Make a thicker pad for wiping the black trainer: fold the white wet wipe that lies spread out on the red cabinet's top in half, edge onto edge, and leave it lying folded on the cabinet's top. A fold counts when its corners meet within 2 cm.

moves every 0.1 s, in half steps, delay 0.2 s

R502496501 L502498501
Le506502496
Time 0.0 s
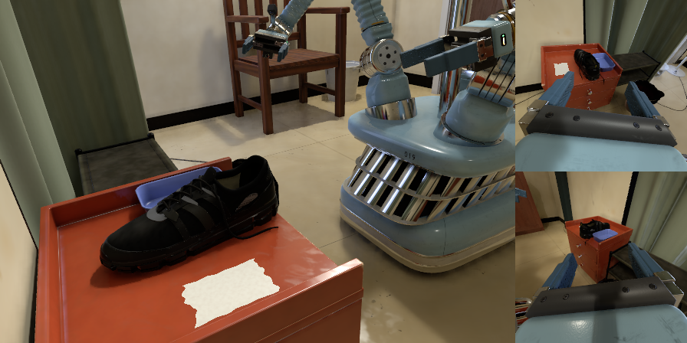C525 R499536525472515405406475523094e575476594 L563530411404527498499505600094e665473463

Le518508488
R500498500 L500496500e526512482
Le527514481
Le527514481
Le529514481
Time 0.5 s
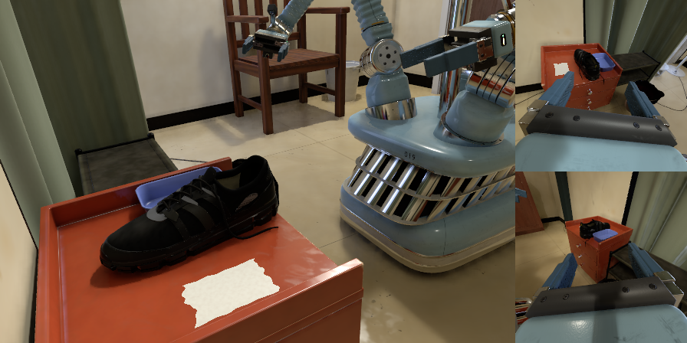C525 R499536525473515405406475523094e576476594 L563530411404527498499505600094e669474461

Le530516479
L502498501e530518478
Le531520476
Le532524474
Le533526472
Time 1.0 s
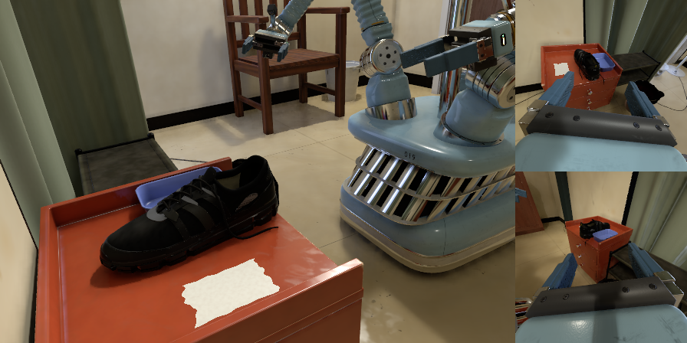C525 R499536525473515405406475523094e575476594 L563530411404527498499505600094e676478456

Le533528470
R502496501 L500496500500498500460e529528471
L490500492504494500460e510518474
L480502481508488501460e491508473
L465504469514478501460e477502465
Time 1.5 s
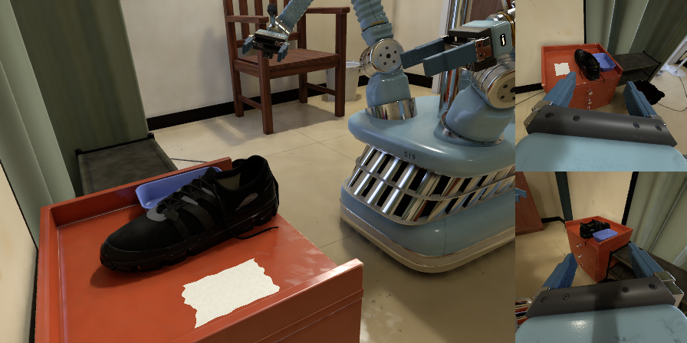C525 R499536525473515405406475523094e575476594 L562530411404527497498504600080e685485448

L455506463519472501466e452486475
L451510461520470499500e425462500
L450510457520468499500
L451510455522468500500
L451510455521468502500
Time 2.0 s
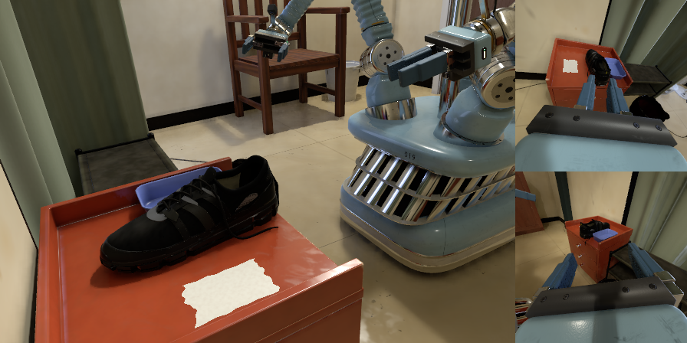C525 R499536525472515405406475523094e575476594 L553533403406528483480491597024e675483442

L451512455519468501500
L452514457519468501500
L460512465517474500500
L471508471514480501500
L474510474513482501500e442494511
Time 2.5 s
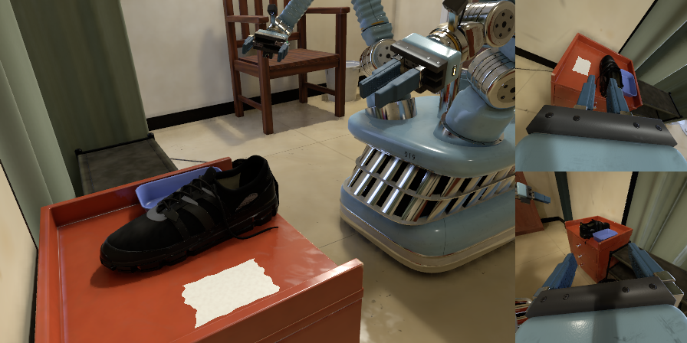C525 R499536525472515405406475523094e576476594 L538537390414534462452472583024e651475445

L472510474511480500500e424490530
L461508469514474501500e400490546
L458512460519470501500e387500552
L454518458519468501500e384510549
L453518460519468501500e389520542
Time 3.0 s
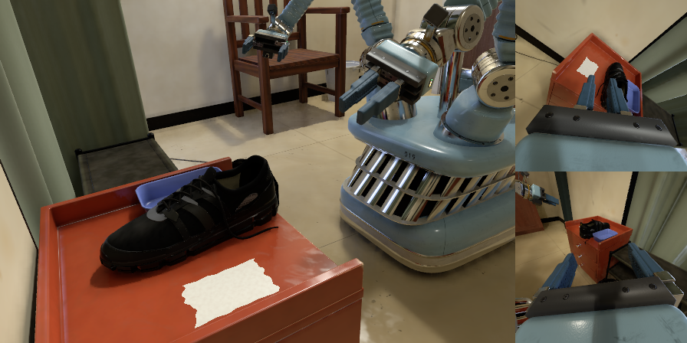C525 R499536525472515405406475523094e576475594 L531540383421539452439463570024e633473449

L453520462521468502500e398528530
L455524463522468500500
L455526463522468500500
L456526463522468500500
L456528463522470500500
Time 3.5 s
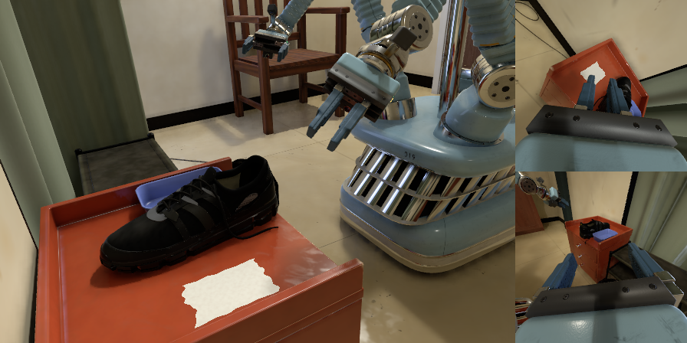C525 R499536525472515405406475523094e576475594 L517547372438550439422451538024e606479458

L458532464519470501500
L458534464519468501500e445556465
L459536469522468500500e451560455
L463536468522468500500e456566448
L464540473521470502500e456574448
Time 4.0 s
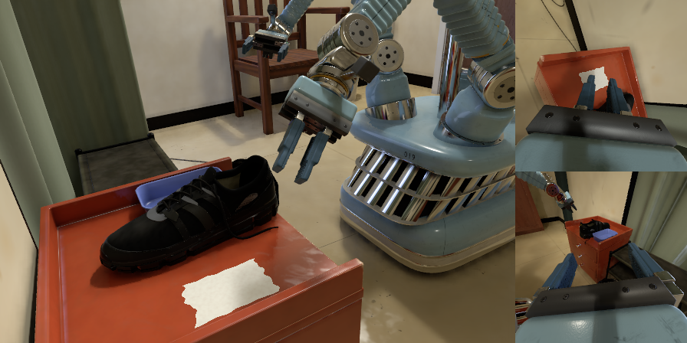C525 R499536525472515405406475523094e576476594 L506554363454561435416446509024e588491453

L465544475519470501500e459584447
L468548479519472501500e460594448
L474546483519474501500e463602451
L483540489514478501500e471596460
L491528494510484502500
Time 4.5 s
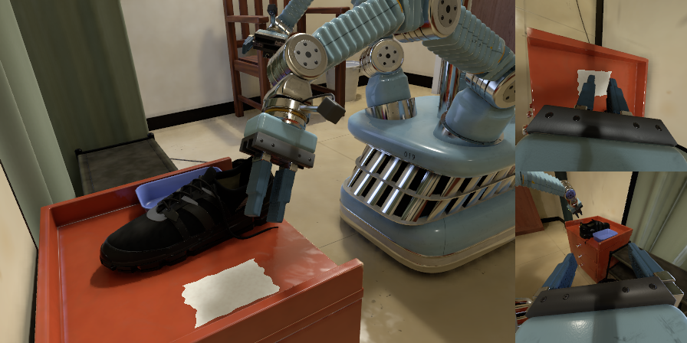C525 R499536525472515405406475523094e576475594 L496568355474574438419448471024e577512439

L496516499506492502500
L498504499502496501500
L500498500
hold
hold
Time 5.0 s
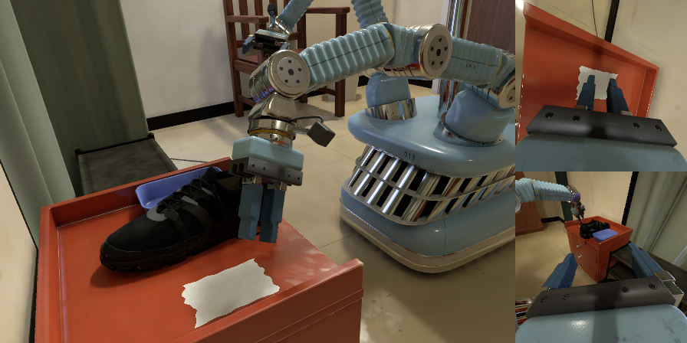C525 R499536525472515405406475523094e576476594 L494574354480578441423450459024e573528433

hold
L502498501
hold
L500502500
L498512499
L496524499e503522488
L493530495499500502500
L494532493
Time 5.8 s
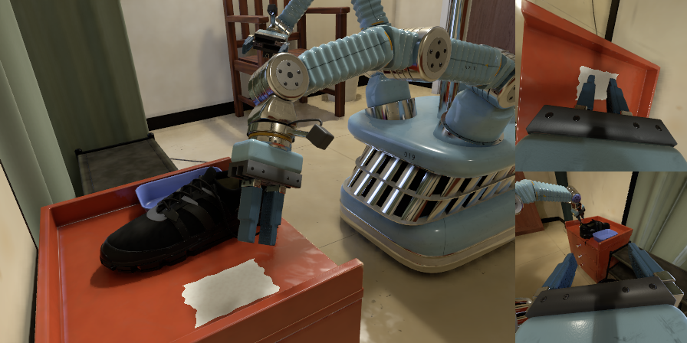C525 R499536525472515405406475523094e576476594 L493576354480578441423450459024e572530433

L494536498499502502500
L494534498
L496530499
L498526499
L500514500499500502500
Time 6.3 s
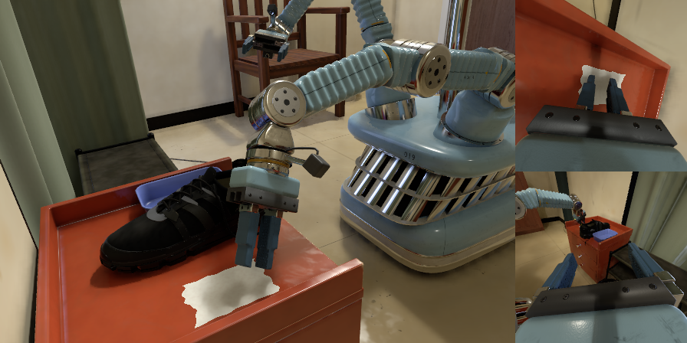C525 R499536525472515405406475523094e576476594 L491585353479578441424449460024e572536430

L502512501
hold
hold
hold
L510510502503502497500
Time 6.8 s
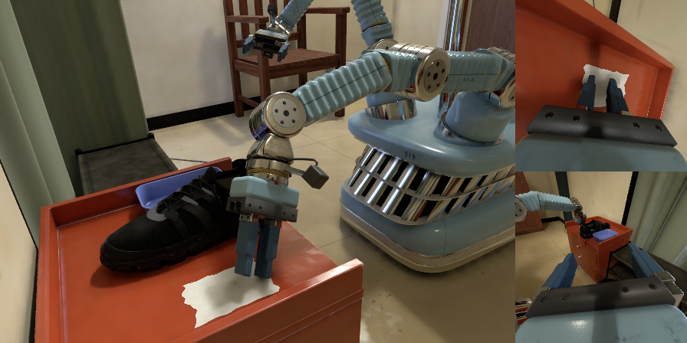C525 R499536525473515405406475523094e576476594 L491588353478577440424448461023e571537430

L521506506506504491500e513480490
L535506510508506486500
L542508512508506484500
L546508514509506482500
L548508515510506480500
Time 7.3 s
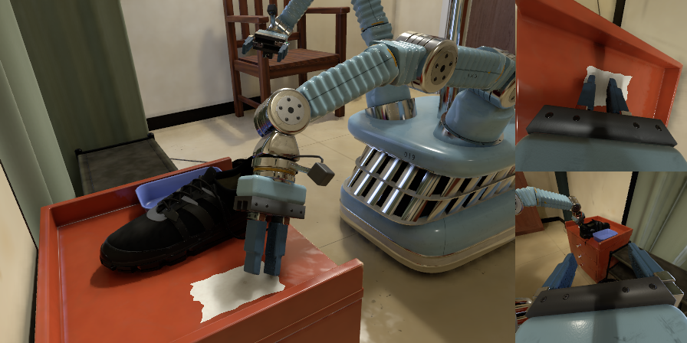C525 R499536525473515405406475523094e576476594 L495588354481581444420454462023e574532429

L549508513508508480500
L549506513508508480500
L544506513507506481500
L541506512507504483500
L530506510505504487500
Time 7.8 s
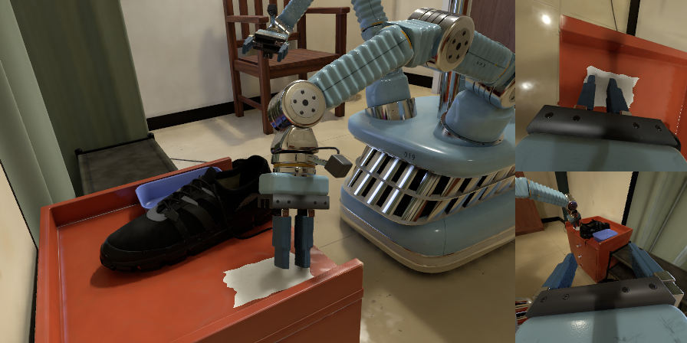C525 R499536525473515405406475523094e576476594 L506589358491586450411471465024e579523428

L521504506506502490500
L514496503506500485500
L511488504508500480500
L516486508510500476500
L523488511510500476500
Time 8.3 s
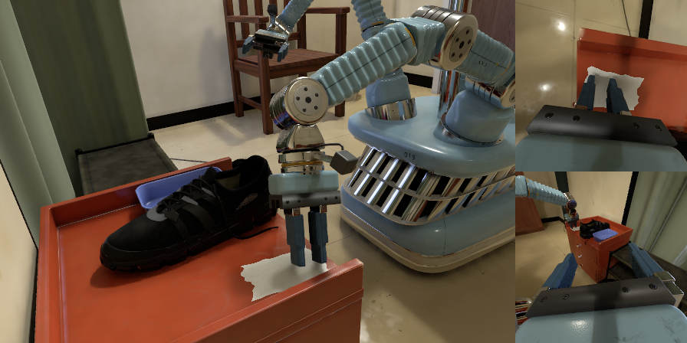C525 R499536525472515405406475523094e576476594 L512589359500589454408482466024e579522427

L520494510507500483500
L513496505503500493500
hold
L502496501499500497500
hold
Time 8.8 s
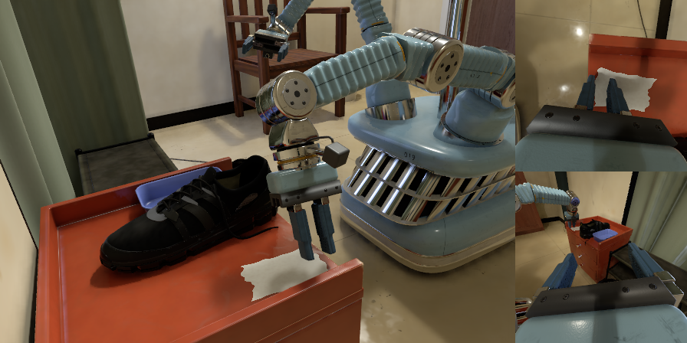C525 R499536525472515405406475523094e576476594 L516587361514591461406499465024e575531428

L502498501500500500500
hold
hold
hold
hold
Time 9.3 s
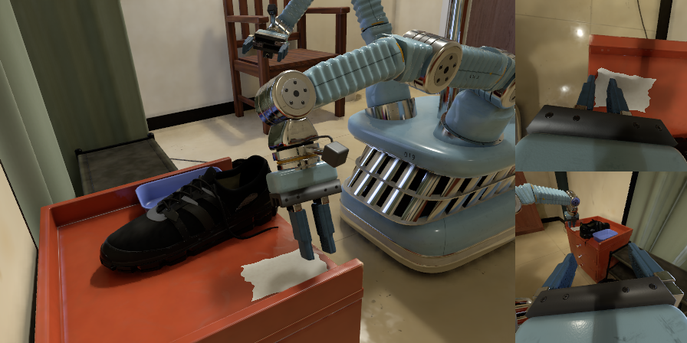C525 R499536525472515405406475523094e576476594 L516587361515591460406500465024e575532428

L503496503
hold
L502494501
hold
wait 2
L502512501
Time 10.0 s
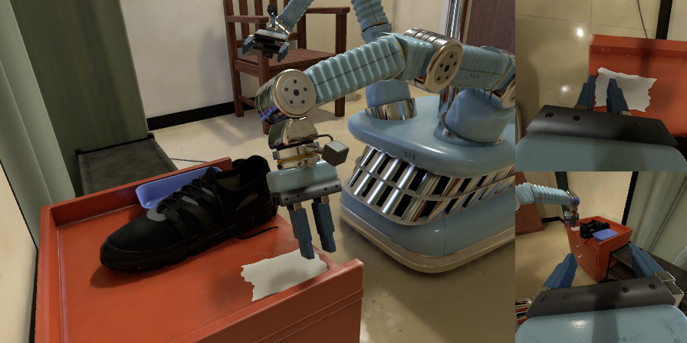C525 R499536525473515405406475523094e576476594 L516587362515591460406500465024e575531428

L502524501
L502520501
hold
hold
L502502501500500500497
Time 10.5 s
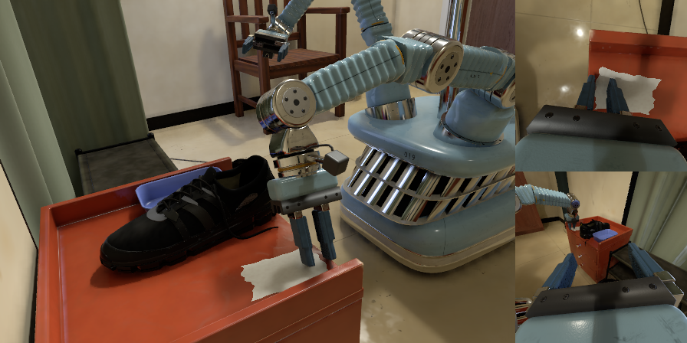C525 R499536525472515405406475523094e576476594 L516590362515591460406500465024e575532427

hold
L502502501500500500497
hold
L504502501501500498497
hold
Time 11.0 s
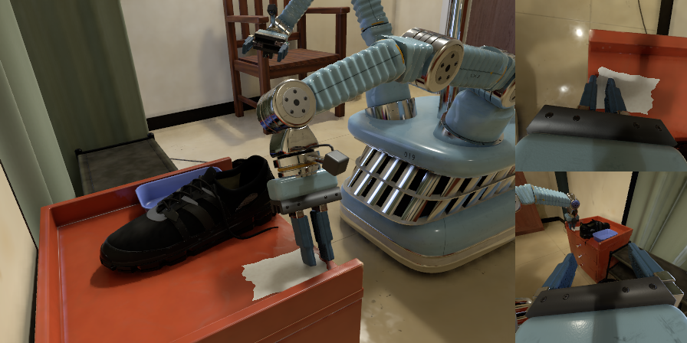C525 R499536525472515405406475523094e576476594 L516590362514590460406499465019e575531427

L504502501501500498497
hold
L504502501500502500497
hold
L504502501503500499497
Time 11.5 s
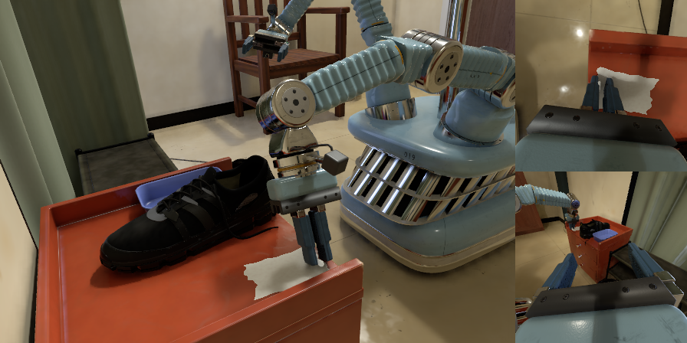C525 R499536525472515405406475523094e576476594 L516590362514590460406499465011e575532427

hold
L503502499501500498497
hold
L502502501500500500500
hold
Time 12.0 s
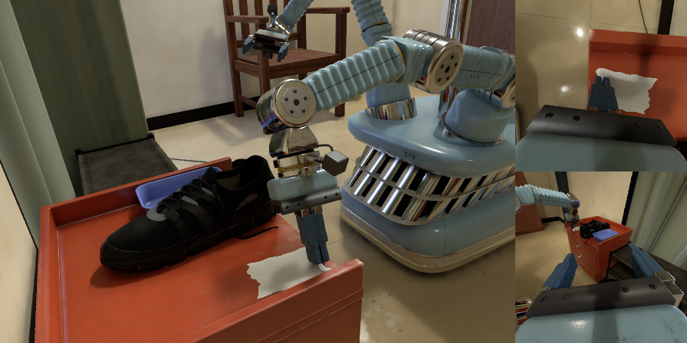C525 R499536525472515405406475523094e576476594 L516590362515591460406500466002e575532427

hold
L500488500500504500500
L498472499499506502500
L493456497498504506500
L487450495496502509500
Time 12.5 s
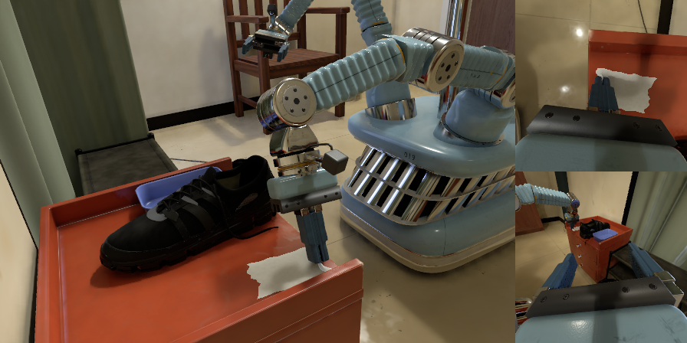C525 R499536525473515405406475523094e576476594 L516589362514591460406500467002e575531427

L475456492496500516500
L466462489494500521500
L458478486492500525500
L455492484492500527500
L455506484492500525500
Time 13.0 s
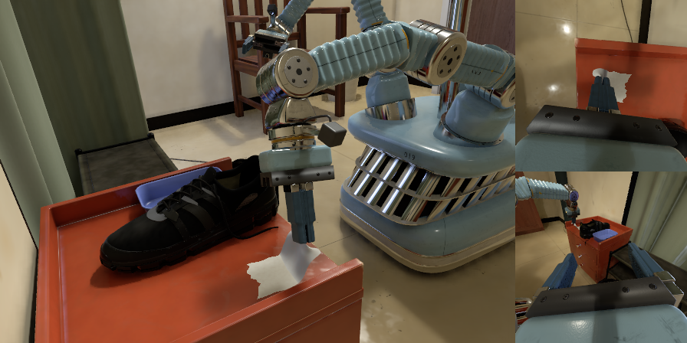C525 R499536525472515405406475523094e576476594 L509579359501590456406486468002e576528428

L460514486491500522500
L470518490494500515500
L479520494496500509500
L488520497
L496514500
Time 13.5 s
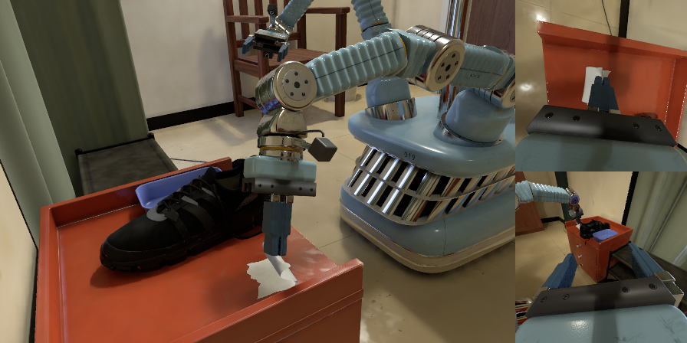C525 R499536525472515405406475523094e576476594 L499582356486586450410468470002e575531427

L500506500499502502500
hold
L502496501
hold
L502498501500500500536
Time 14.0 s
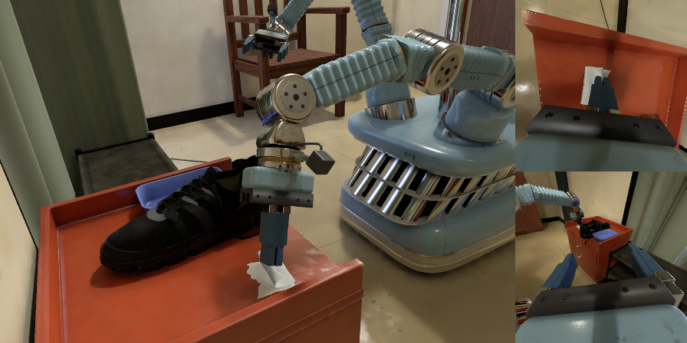C525 R499536525472515405406475523094e576476594 L498585355484585450411466470002e575532427

hold
hold
hold
hold
hold
L501494503
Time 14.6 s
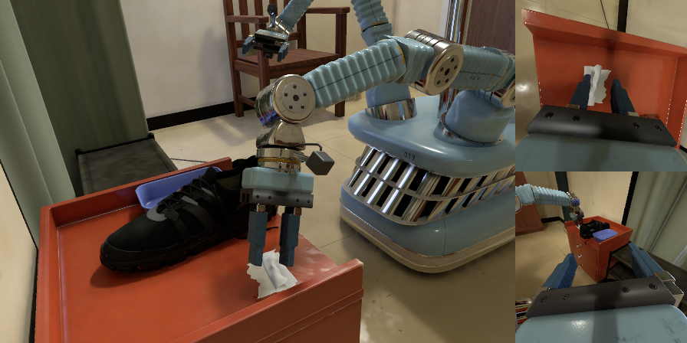C525 R499536525472515405406475523094e576476594 L498585355484585450411466470038e575532427

L503486503502500501500
L506474502504500501500
L511458504506500502500
L518446509507502503500
L529434514510502506500
L541430516512502507500
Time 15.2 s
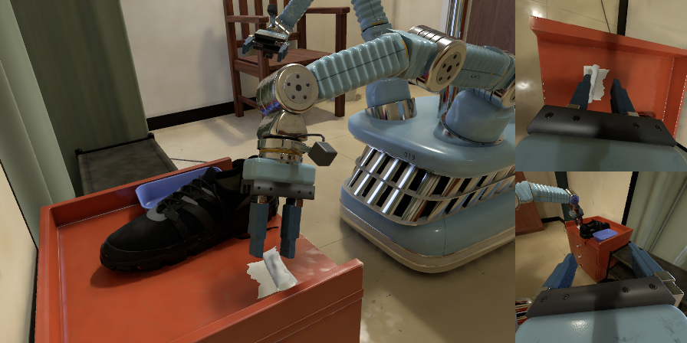C525 R499536525473515405406475523094e576476594 L498582356484586451411466470038e576529427

L552430521513502505500
L555440524512502503500
L548454519509502504500
L533472513507502503500
L517486507
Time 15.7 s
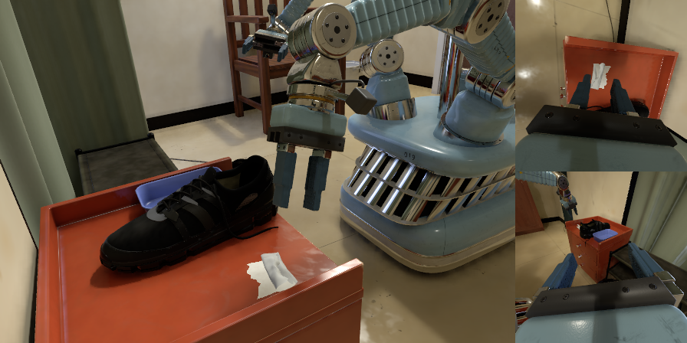C525 R499536525473515405406475523094e576476594 L509564361478589461412464468038e591508425

hold
L502498501
hold
L500500500500500500492
L492510493
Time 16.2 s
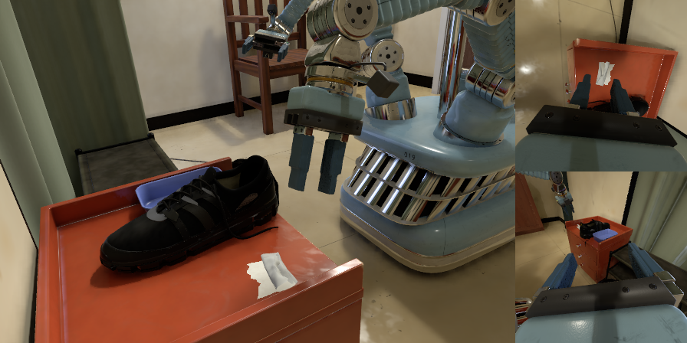C525 R499536525473515405406475523094e576476594 L513561363477590464412464468038e596503425

L482526486
L468546479
L461558474499500502500
L460568476499500504500
L463568479
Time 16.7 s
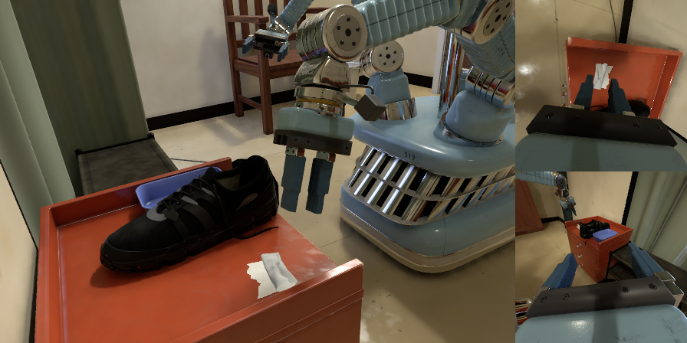C525 R499536525472515405406475523094e576476594 L508568359477590464412465468030e591510423

L472560484
L482544491
L491530494
L494522498
L496514499499500502500
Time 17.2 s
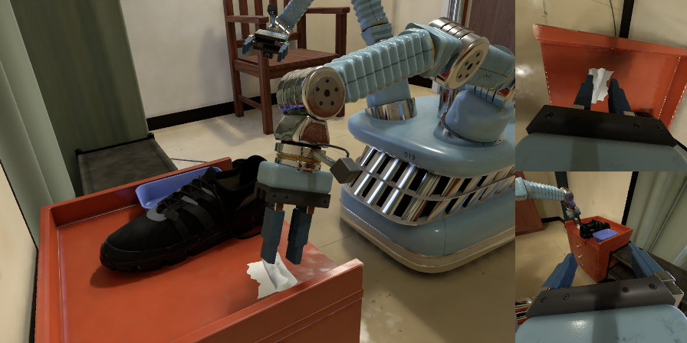C525 R499536525472515405406475523094e576476594 L501584355476590464413463468030e582528421

L496508499
L493500497499500504500
L486498497498500506500
L482494497497500507500
L477492499496500511500e500508496
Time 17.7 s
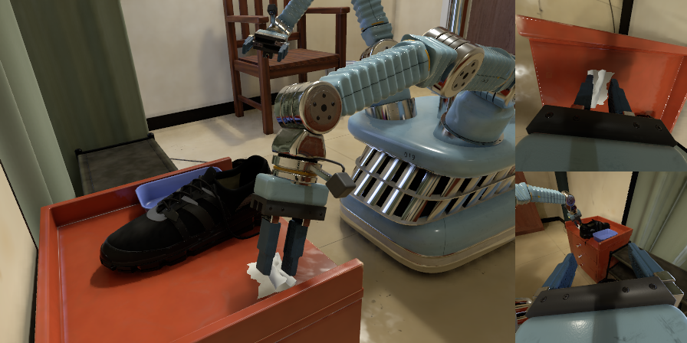C525 R499536525472515405406475523094e576476594 L499588354474589463413462468030e580532421

L475490499495500513500
L475490497495500513500
L475492497494500515500
L477492497494500515500
L480492496496500511500
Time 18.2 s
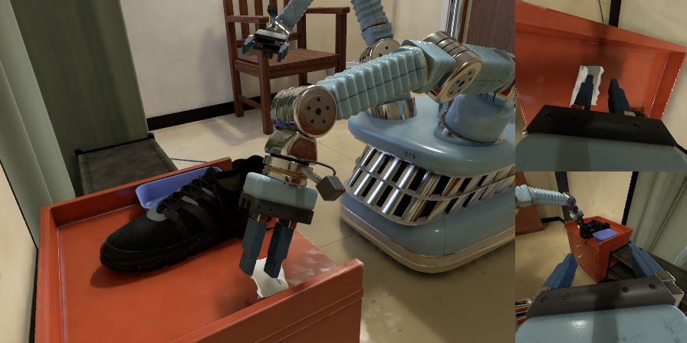C525 R499536525472515405406475523094e576475594 L493587353466585460417453469030e580534421

L482490497496500509500
L486478497497500507500
L492468499498500506500
L497472501
L500484500
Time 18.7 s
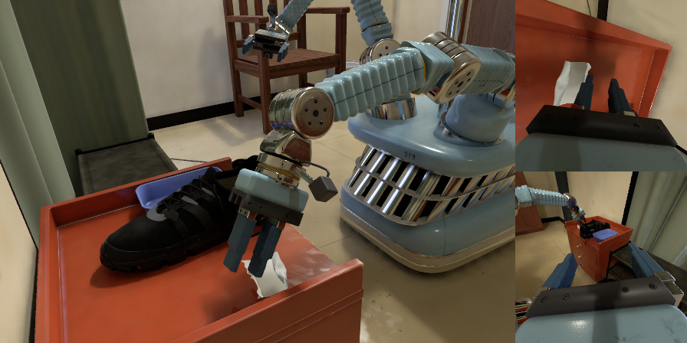C525 R499536525472515405406475523094e576475594 L487583352458580456423443472030e579534421

hold
hold
hold
L504480501
L507460503
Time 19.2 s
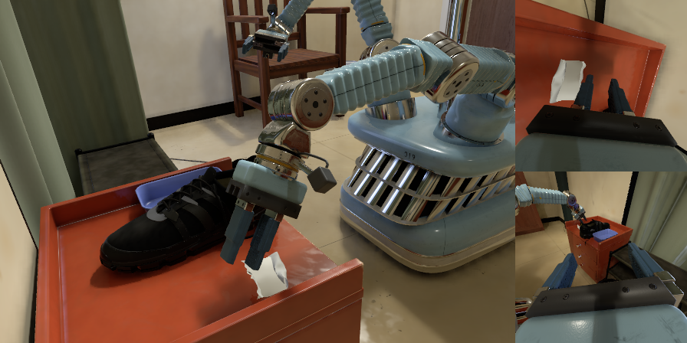C525 R499536525472515405406475523094e576475594 L487581351457579456423443472030e579534421

L517438507
L527428508
L540426514
L549434517
L555442520
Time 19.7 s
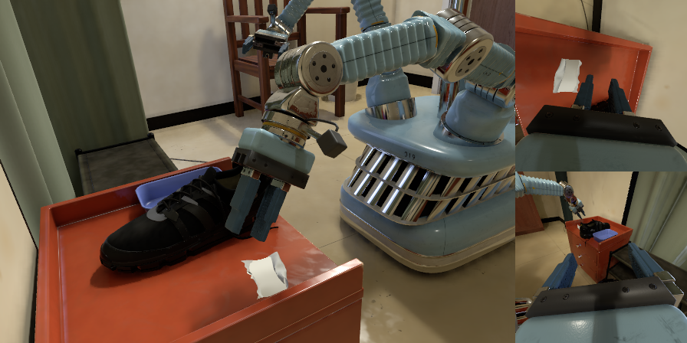C525 R499536525473515405406475523094e576475594 L491568353457579456423443472030e583525421

L551456518
L540468514
L526480510502500501500
L513490505
hold
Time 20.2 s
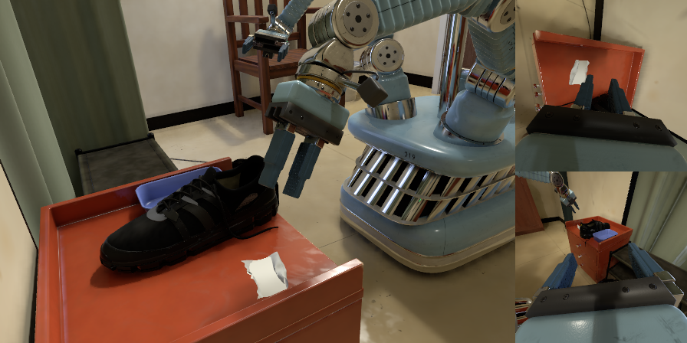C525 R499536525473515405406475523094e576475594 L502557357457579456423442472030e598505421

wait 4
L500496500
hold
hold
hold
L492512493501500498500
L483530483
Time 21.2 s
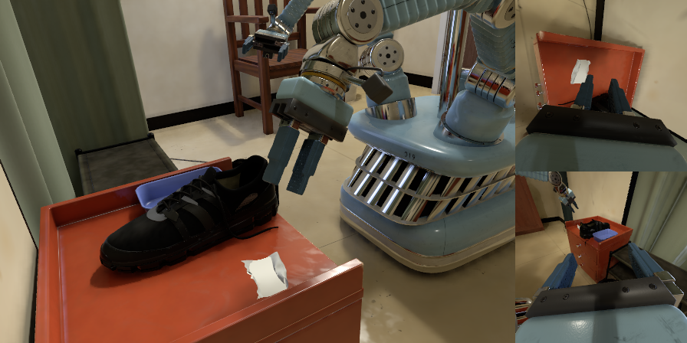C525 R499536525472515405406475523094e576475594 L503556358457579456423443472030e599504421

L474554473501500496500
L469568469500500496500
L469582469502500494500
L474580474502500494500
L485568483
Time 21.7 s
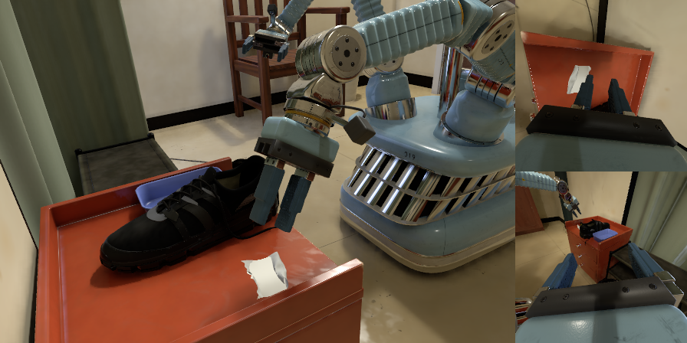C525 R499536525472515405406475523094e576475594 L498569351460581457421446471030e591516419

L494550493499500497500
L503530499500500496500
L509522504503500493500
L517510507503500493500
L521504506
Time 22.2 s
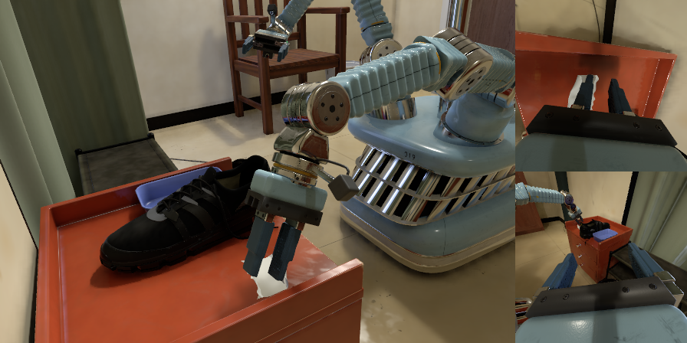C525 R499536525472515405406475523094e576475594 L495584348464584459419450470030e583533418

L523498507
L520502508
L515504506
L509504504501500498500
L506502502
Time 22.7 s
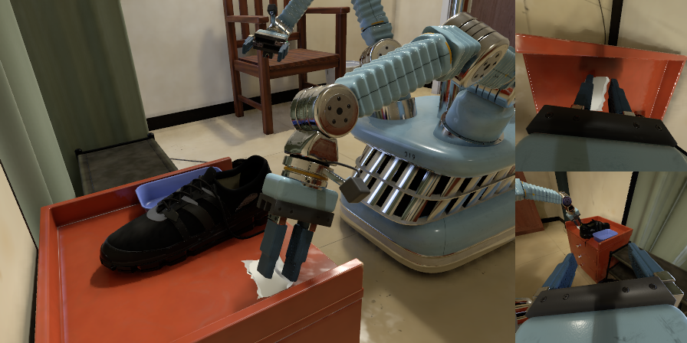C525 R499536525473515405406475523094e576475594 L500586350466585460417452470030e587527416

hold
hold
hold
L502480501
L506460502
L515436506e513462510
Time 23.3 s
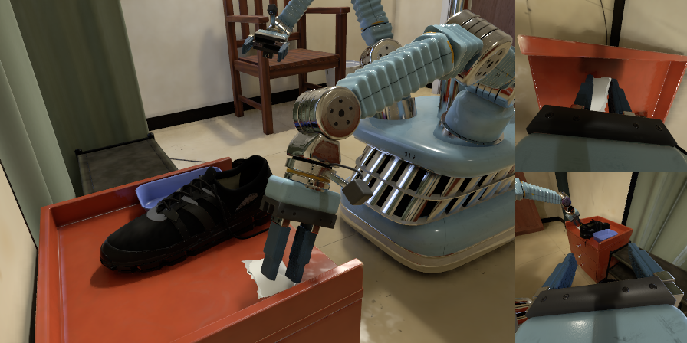C525 R499536525473515405406475523094e576475594 L501587350467585460417453470030e588526416

L526428510e523446511
L537426515
L549434517
L554442517
L551454518
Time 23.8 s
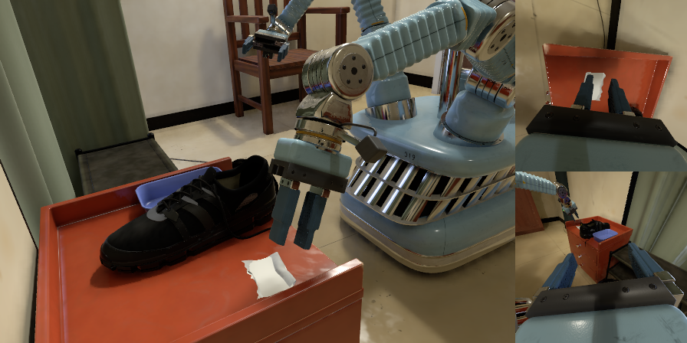C525 R499536525473515405406475523094e576476594 L504574352466585460417453470030e593514418

L538468513
L527480508
L515490506
hold
hold
